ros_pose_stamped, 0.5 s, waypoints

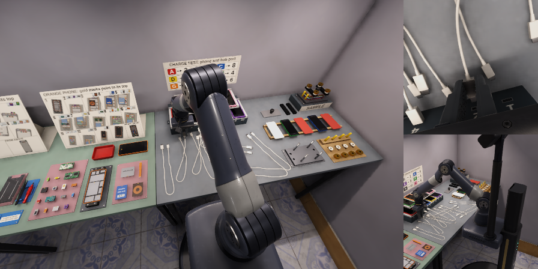R 569 132 36, -1 0 -100, 0 100 0, 15. Base. Head -11 52. Camera 16 140 735, 60 -12 -79, -19 -98 0
pose: {position: {x: 0.5691, y: 0.1322, z: 0.0363}, orientation: {x: 0.000, y: -1.000, z: -0.001, w: 0.005}}
gripper: {position: 0.0149}
base: {forward: 0.0000, left: 0.0000, turn_left: 0.000}
head: {pan: -0.190, tilt: 0.909}

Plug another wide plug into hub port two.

pose: {position: {x: 0.5732, y: 0.1288, z: 0.0358}, orientation: {x: 0.000, y: -1.000, z: 0.000, w: 0.003}}
gripper: {position: 0.0000}
base: {forward: 0.0004, left: -0.0005, turn_left: 0.000}
head: {pan: -0.191, tilt: 0.908}
